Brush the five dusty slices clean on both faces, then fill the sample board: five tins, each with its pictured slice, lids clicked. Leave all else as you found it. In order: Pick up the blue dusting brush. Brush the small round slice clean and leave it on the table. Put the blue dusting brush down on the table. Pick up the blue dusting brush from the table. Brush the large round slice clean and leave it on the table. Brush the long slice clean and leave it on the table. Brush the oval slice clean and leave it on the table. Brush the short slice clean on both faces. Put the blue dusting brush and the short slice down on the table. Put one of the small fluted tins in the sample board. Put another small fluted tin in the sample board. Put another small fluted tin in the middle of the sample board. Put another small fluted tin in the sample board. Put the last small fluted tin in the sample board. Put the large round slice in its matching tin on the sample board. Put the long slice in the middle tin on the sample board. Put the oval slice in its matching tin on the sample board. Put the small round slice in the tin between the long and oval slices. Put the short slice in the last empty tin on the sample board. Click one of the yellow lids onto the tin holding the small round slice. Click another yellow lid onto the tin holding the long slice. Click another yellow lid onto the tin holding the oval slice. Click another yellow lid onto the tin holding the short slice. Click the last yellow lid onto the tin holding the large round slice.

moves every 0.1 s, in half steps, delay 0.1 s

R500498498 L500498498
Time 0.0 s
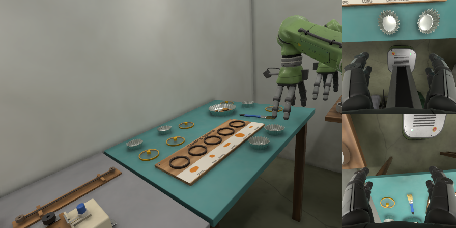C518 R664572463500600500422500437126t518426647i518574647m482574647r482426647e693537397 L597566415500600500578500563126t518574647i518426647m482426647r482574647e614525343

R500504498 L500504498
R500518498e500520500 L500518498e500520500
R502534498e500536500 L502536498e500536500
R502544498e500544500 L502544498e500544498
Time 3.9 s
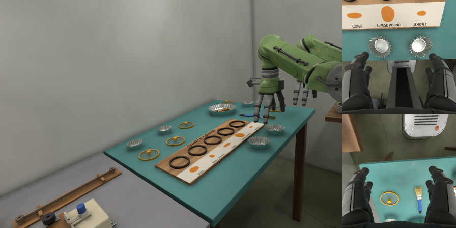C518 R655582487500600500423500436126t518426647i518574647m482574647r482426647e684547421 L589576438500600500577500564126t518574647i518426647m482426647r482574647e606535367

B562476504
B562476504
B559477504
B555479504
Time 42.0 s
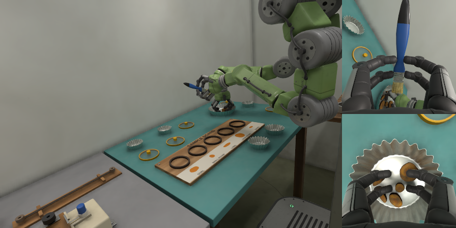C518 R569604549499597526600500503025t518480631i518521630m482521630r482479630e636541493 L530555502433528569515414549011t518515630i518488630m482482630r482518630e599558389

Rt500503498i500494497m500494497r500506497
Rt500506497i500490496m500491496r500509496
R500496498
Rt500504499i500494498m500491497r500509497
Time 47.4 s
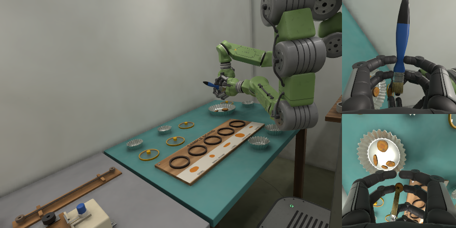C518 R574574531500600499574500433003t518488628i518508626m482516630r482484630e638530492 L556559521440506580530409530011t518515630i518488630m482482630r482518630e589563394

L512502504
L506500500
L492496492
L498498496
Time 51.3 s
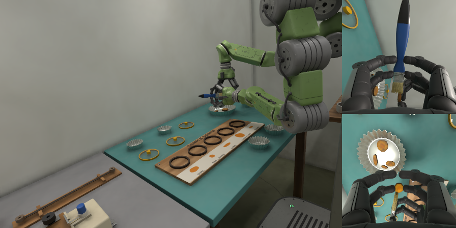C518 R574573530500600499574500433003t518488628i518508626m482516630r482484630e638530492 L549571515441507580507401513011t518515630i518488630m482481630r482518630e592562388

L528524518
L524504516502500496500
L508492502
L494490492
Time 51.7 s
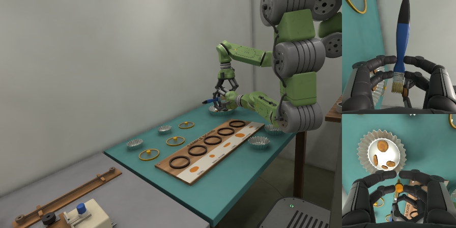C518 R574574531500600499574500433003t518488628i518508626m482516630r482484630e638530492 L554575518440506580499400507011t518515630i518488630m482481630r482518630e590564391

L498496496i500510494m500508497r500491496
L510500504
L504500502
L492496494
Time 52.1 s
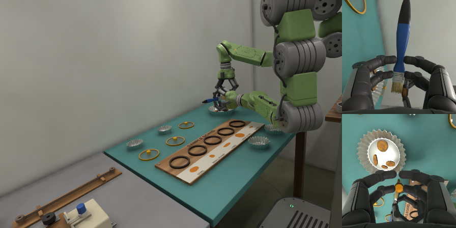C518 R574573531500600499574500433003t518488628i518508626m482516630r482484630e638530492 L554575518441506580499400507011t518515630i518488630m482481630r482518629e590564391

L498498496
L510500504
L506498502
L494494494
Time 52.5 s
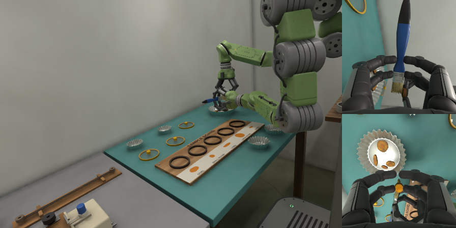C518 R574573531500600499574500433003t518488628i518508626m482516630r482484630e638530492 L554575518441506580499400507011t518515630i518488630m482481630r482518629e590564391

L498498496
L510502504
L504498502502500498500
L492494494
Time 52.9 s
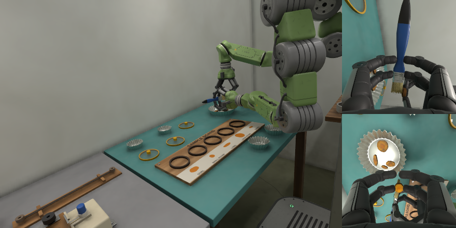C518 R574573531500600499574500433003t518488628i518508626m482516630r482484630e638530492 L554575518441506580499400507011t518515630i518488630m482481630r482518629e590563391

L498498496
L510502504
L506500502
L494494494
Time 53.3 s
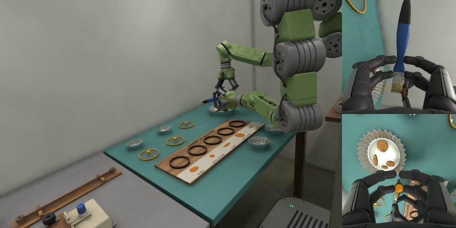C518 R574573531500600499574500433003t518488628i518508626m482516630r482484630e638530492 L554575518441506580499400507011t518515630i518488630m482481630r482518629e590563391

L498496496
L510500504
L504500500
L492496494
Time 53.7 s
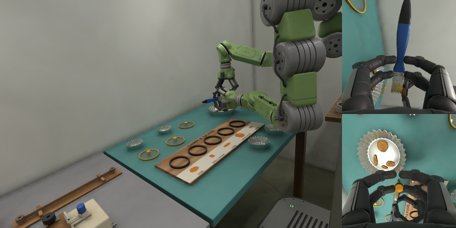C518 R574573531500600499574500433003t518488628i518508626m482516630r482484630e638530492 L554575518441506580499400507011t518515630i518488630m482481630r482518629e590563391

L498498498
L510500504
L506498500
L494496492
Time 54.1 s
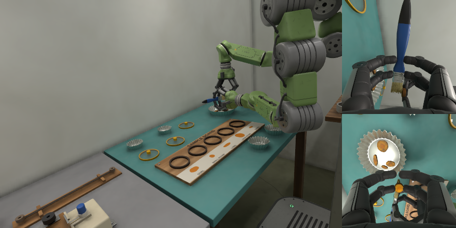C518 R574573531500600499574500433003t518488628i518508626m482516630r482484630e638530492 L554575518441506580499400507011t518515630i518488630m482481630r482518629e590563391

L498498498
L510502504
L504498500
L492494494
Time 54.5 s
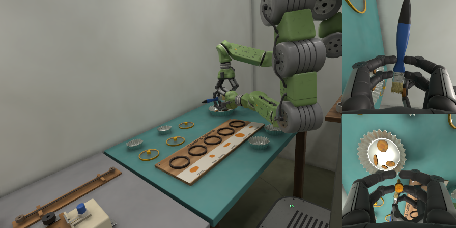C518 R574573531500600499574500433003t518488628i518508626m482516630r482484630e638530492 L554575518441506580499400507011t518515630i518488630m482481630r482518629e590563391

L498498498
L510502504
L506500500
L490498492498500498500
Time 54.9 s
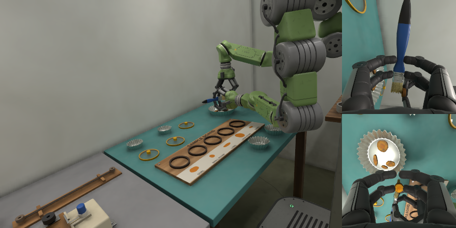C518 R574573531500600499574500433003t518488628i518508626m482516630r482484630e638530492 L554575518441506580499400507011t518515630i518488630m482481630r482518629e590563391

L486518486488498488500
L490540484480498478500
L496536488484500482500
L500518494492500490500
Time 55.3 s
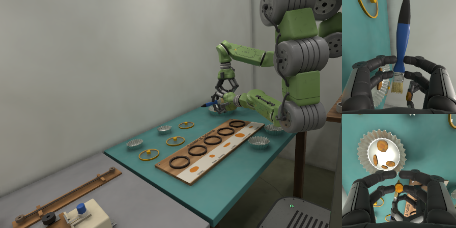C518 R574574531500600499574500433003t518488628i518508626m482516630r482484630e638530492 L551580515441519579489402516011t518515630i518488630m482481630r482518630e591563389

L502506498496500496500
hold
hold
hold
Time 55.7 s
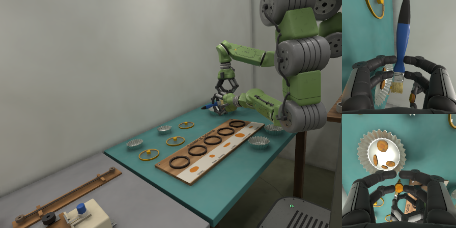C518 R574574531500600499574500433003t518488628i518508626m482516630r482484630e638530492 L551582515442523578486403518011t518515630i518488630m482481630r482518630e591563389

hold
Lm500509496r500492497
hold
hold
L502498498
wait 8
R496502496502500500500
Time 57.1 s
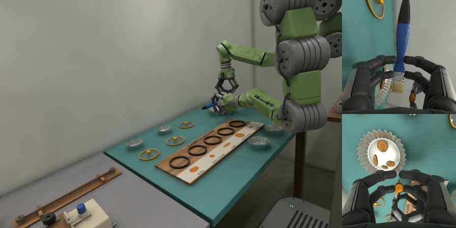C518 R574574531500600499574500433003t518488628i518508626m482516630r482484630e638530492 L551582515442523578486403518011t518515630i518488630m482482630r482518630e591563389

R470524474508504492500
R441548449514508484500
R425560437518510482500
R423562435520510482500 L494498494
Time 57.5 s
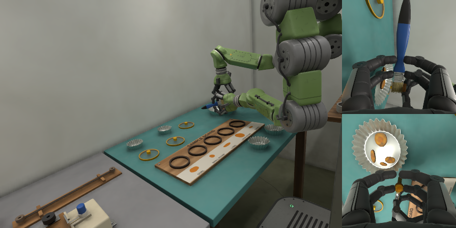C518 R566580524507600506571499430003t518488628i518508626m482516630r482484630e633531491 L551582515442523578486403518011t518515630i518488630m482482630r482518630e591563389

R431564439518510484500t500503499i500497500m500489496r500510496 L466494474
R439568439514512486500t500504499 L446472463502502506500t500495497i500509495r500492495
R524488514500500500500t500503500i500499502m500491498r500506498 L518494510498498502500
Rt500499501i500503503m500494499r500502500 L522494514500500500500
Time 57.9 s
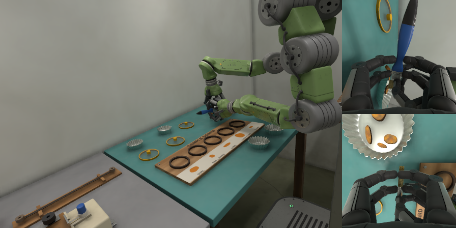C518 R553588514512599511570499429000t518491627i518505625m482513628r482489628e620533488 L542587507444524579483403518012t518514629i518487630m482476632r482513632e597561384

Rt500495503i500508505m500500501r500499501
Rt500494503i500509504m500503501r500496502
Rm500504502 Li500509496m500509495
Rm500504502 Lt500496498i500507496m500507496r500493496
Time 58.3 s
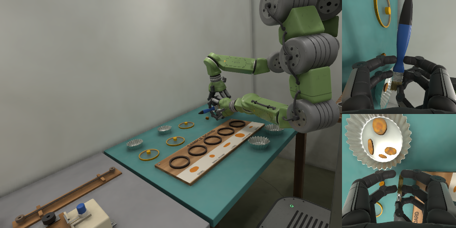C518 R560586520511599511570500429010t518486630i518513630m482513630r482487630e625533489 L546586510444524579483403518010t518515629i518488630m482480631r482517630e595561385

R502490498t500494500i500507501m500507501r500493501
R504484500t500492500i500509500m500508500r500491500 Lm500507497
R504486500
hold
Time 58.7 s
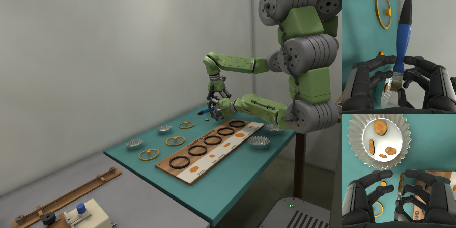C518 R560584520512599512570500429025t518479631i518520631m482520631r482480631e625532489 L545586509444525579483403518011t518515629i518488630m482480631r482517629e595561385

hold
Li500508496m500508497r500492497
L498498496t500495497i500509495r500492496
L480500484
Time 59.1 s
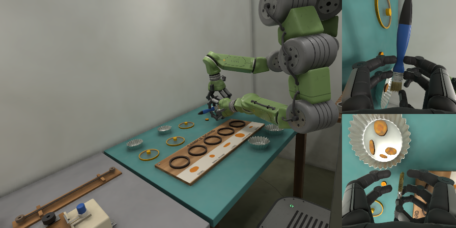C518 R560584520512599512570500429030t518477631i518523630m482523631r482477631e625532489 L545586509444525579483403518010t518515629i518488630m482480631r482517630e595561385

L458502467
L446500459
L444492459500498502500
L452470469494494510500
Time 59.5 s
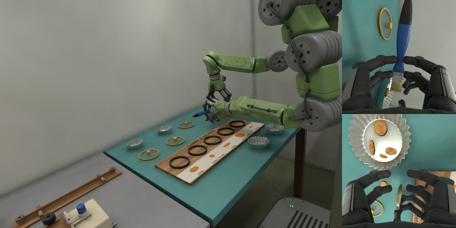C518 R560583520512599512570500429030t518477631i518523630m482523631r482477631e625532489 L537587503444525579483403518010t518515629i518488630m482480631r482517629e601560383

L464450480486488518500
L474432488482484524500
L476424490480482526500
L476418492480480528500
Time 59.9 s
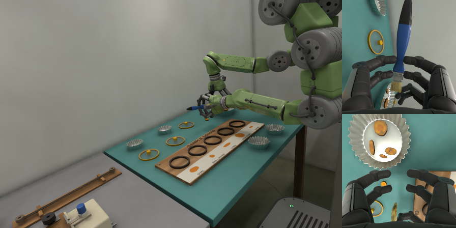C518 R560584520512599512570500429030t518477631i518523630m482523631r482477631e625532489 L529576499435525572493404527010t518515629i518488630m482480631r482517629e603558384

L478420492480480528500
L480422492482482528500
L482430494482484524500
L488450496488488516500
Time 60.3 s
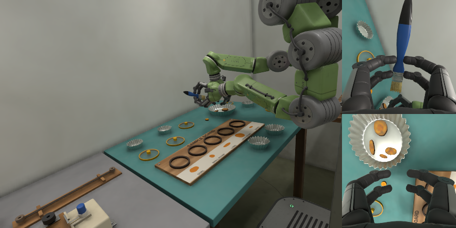C518 R560584520512599512570500429030t518477631i518523630m482523631r482477631e625532489 L523560497422520559507409541010t518515629i518488630m482480631r482517629e599559387

L496474498494494508500
L500490498498498504500
Lt500494496i500510494r500492497
hold
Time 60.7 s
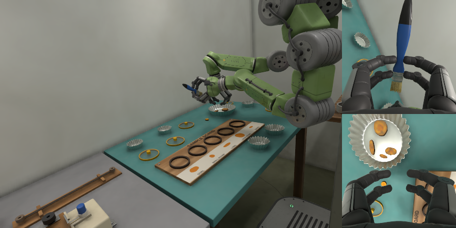C518 R560584520512599512570500429030t518477631i518523630m482523631r482477631e625532489 L522555496418518555511411545010t518515629i518488630m482480631r482517629e597559390

hold
hold
L502500500
hold
L504500500
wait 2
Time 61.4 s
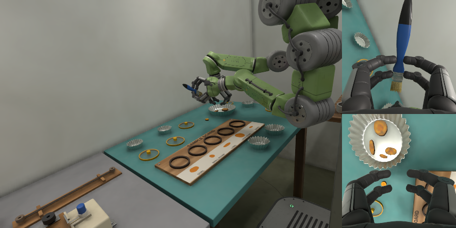C518 R560584520512599512570500429030t518477631i518523630m482523631r482477631e625532489 L522555496418518555511411545010t518514629i518488630m482480631r482517630e597559390

L502498500
R506498502 L506500500498502500500
R536492520498504502500 L536512502482514494500
R572486541498506504500 L574528503464528488500m500508498r500493498
R595484553496508506500 L596536503452536483500
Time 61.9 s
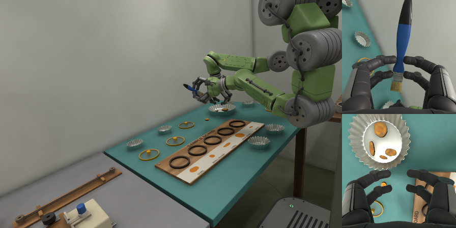C518 R562583522512599511569500428030t518477631i518523630m482523631r482477631e627532489 L525556497421522557511413549010t518514629i518488630m482480631r482517630e597559389

R599482555496508504500 L600536505450536481500
R597482557496508504500 L600538507450538481500
R593484557496508504500 L598540509450538481500
R593486557496510504500 L596540509448538479500
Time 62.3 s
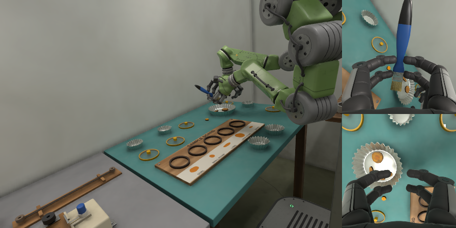C518 R582579533508599508565501424030t518477631i518523630m482523631r482477631e641533490 L545565498441551562517433572010t518514629i518488630m482480632r482517630e594555386

R595484555496510504500 L596540509448538479500
R597484553496508504500e536506500 L598540509450538479500
R597482553496508504500e530510502 L598540509450538481500e491496574
R597484551496508502500 L598540509448538481500
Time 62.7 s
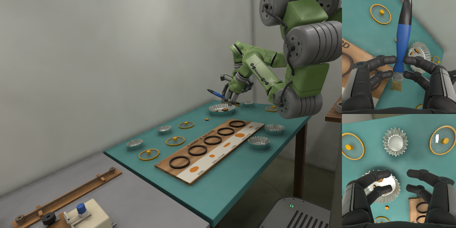C518 R601576544504600504560500420030t518477631i518523630m482523631r482477631e651533489 L566574500465579551531458585010t518515629i518488630m482480632r482517630e591553396

R599486547498508502500e524500504 L598542511448538479500e497498554
R599484545500508500500 L596540511450536479500
R599484543500508498500 L596540511448536479500
R600484539500508498500e516498510 L598536511454532481500
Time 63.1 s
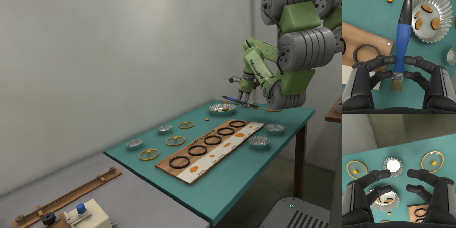C518 R621573555502600502555500417030t518477631i518523630m482523631r482477631e657534490 L586584501487596526551484585010t518515629i518488630m482480632r482517630e590550413

R602486537500508498500e516502512 L598534509462528486500e507490550
R602486537500508498500e516500516 L578538505478516492500e515496548
R604484535500508498500e516490518 L554546503490506496500
R602484535502508498500 L526558500
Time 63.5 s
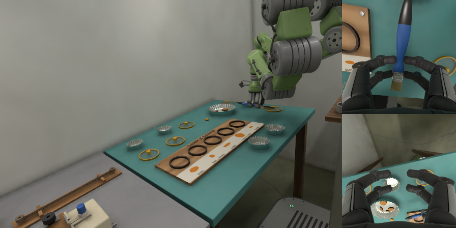C518 R643570563502600501551500414030t518477631i518523630m482523631r482477631e660533492 L606592503499600501566500575010t518515629i518488630m482480632r482517630e593547428

R602482535502506498500 L508564498
R600482535500506498500 L500552498
R600484535500508498500e524492540 L498534498e498508496
R602486535502508498500 L500514500
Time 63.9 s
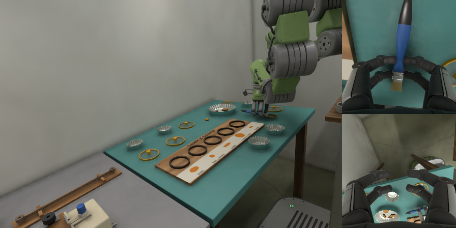C518 R664567571502600501546500411030t518477631i518523630m482523631r482477631e664530498 L609604503500600499566501575010t518515629i518488630m482480632r482517630e594552428

R598486533502508498500
R564488521
R524492506 L498500496
L498500496
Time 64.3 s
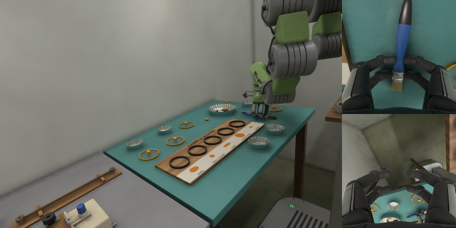C518 R683565578502600501542500409030t518477631i518523630m482523631r482477631e669528506 L610606503500600500566500575010t518515629i518488630m482480632r482517630e594552428

hold
R498498498500500500500
R500500498
hold
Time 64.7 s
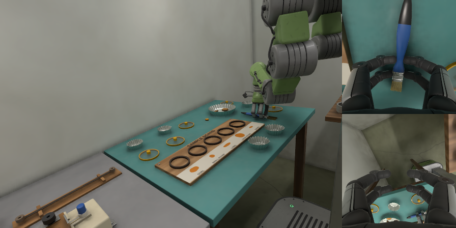C518 R683565578503600501542500409030t518477631i518523630m482523631r482477631e669528506 L609606503500600500566500575010t518515629i518488630m482480632r482517630e594552428

L498498496t500494495i500510493m500507497r500493498
hold
hold
hold
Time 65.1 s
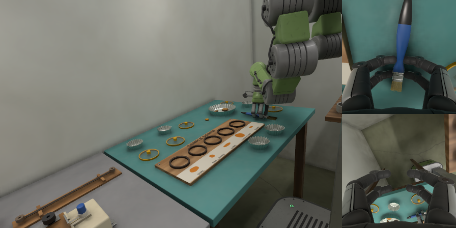C518 R683565578503600501542500409030t518477631i518523630m482523631r482477631e669528506 L609606503500600500566500575011t518515629i518488629m482480631r482517630e594552427

L500500498
Rt500496500i500504500m500504500r500497500 Lt500496498i500506497m500504499r500496499
Rt500492500i500508500m500508500r500492500 Lt500499500i500501500m500501500r500499500
Lt500501500i500499500m500499500r500501500
Lt500502500i500498500m500499500r500502500
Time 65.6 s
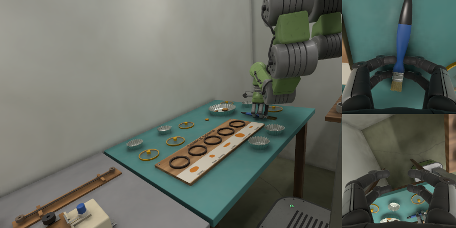C518 R683565578503600501542500409037t518474631i518526630m482526631r482474631e669528506 L609606503500600500566500575011t518515629i518488630m482480632r482518631e594552428

Lt500503500i500498500m500498500r500502500
Lt500503500i500497500m500497500r500503500
Lt500508500i500489500m500493499r500507499
Lt500507501i500489501m500495499r500506500
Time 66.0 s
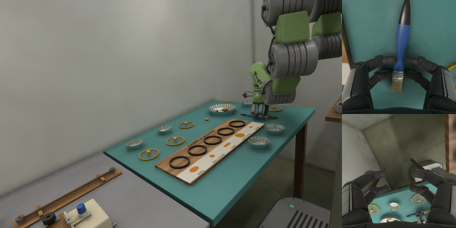C518 R683565578503600501542500409046t518469631i518531630m482530631r482469631e669528506 L609606503500600500566500575016t518518629i518486630m482477632r482520631e594552427

Lt500506501m500498499
hold
Lt500501501i500498500
hold
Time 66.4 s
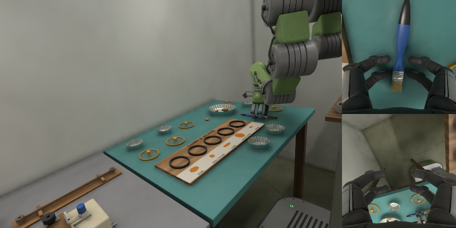C518 R683565578503600501542500409046t518469631i518531630m482531631r482469631e669528506 L609606503500600500566500575035t518526630i518475631m482473631r482526631e594552427

L500486498
L500458498
L500440498
L500440498
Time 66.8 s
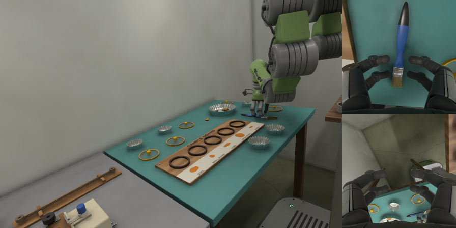C518 R683565578503600501542500409046t518469631i518531630m482531631r482469631e669528506 L609601503500600500566500575035t518526631i518474630m482473631r482526631e594551428

L500456498
L500476498
L500490498
hold
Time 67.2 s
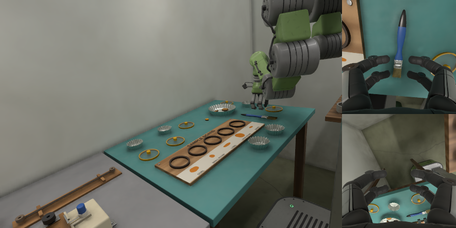C518 R683565578503600501542500409046t518469631i518531630m482531631r482469631e669528506 L609593503500600500566500575035t518526631i518474630m482473631r482526631e594547429

hold
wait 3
R498498496
R496498496
hold
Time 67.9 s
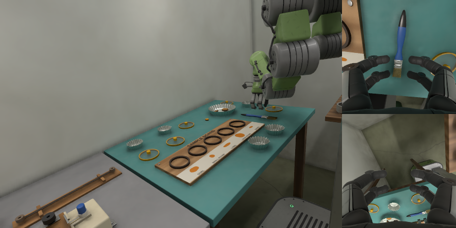C518 R683565578503600501542500409046t518469631i518531630m482531631r482469631e669528506 L609593503500600500566500575035t518526631i518474630m482473631r482526631e594547429

hold
hold
L500530498500506500500
L498560496500512500500
L498560496500512498500
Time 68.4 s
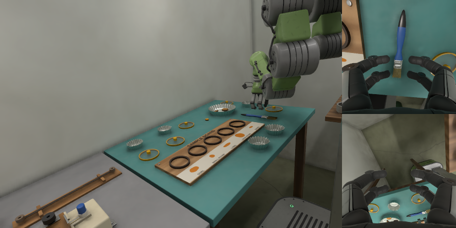C518 R682565578503600501542500409046t518469631i518531630m482531631r482469631e669528506 L609595503500600500567500574035t518526631i518474630m482473631r482526631e594548429

L500544496502508498500
L500528498
L500520498
L500510498
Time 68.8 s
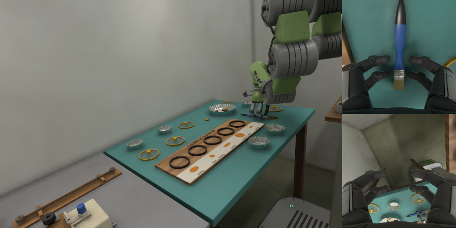C518 R682565578503600501542500409046t518469631i518531630m482531631r482469631e669528506 L609605502500600500572500570035t518526631i518474630m482473631r482526631e593552427

L500504496500500500500
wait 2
Lt500497500i500503500m500503500r500497500
L500500498t500495500i500505500m500505500r500495500
Lt500495500
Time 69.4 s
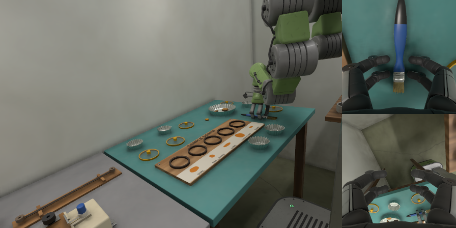C518 R682565578503600501542500409046t518469631i518531630m482531631r482469631e669528506 L609607502500600500572500570034t518525631i518475630m482474630r482526631e593552427

Li500505500m500505500r500495500
Lt500498500i500505500m500505500r500495500
Lt500498500i500505500m500505500r500495500
Lt500497500i500505500m500500501r500499500
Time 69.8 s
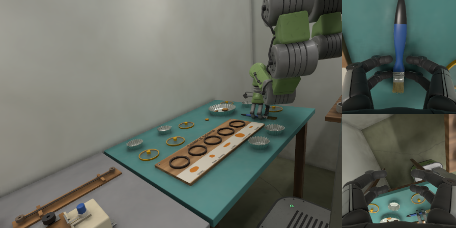C518 R682565578503600501542500409046t518469631i518531630m482531631r482469631e669528506 L609607503500600500572500570023t518520631i518481630m482480630r482520631e593552427

Lt500497500i500505500m500499500r500501500
Lt500496500i500505500
Lt500496500i500505500
Li500505500
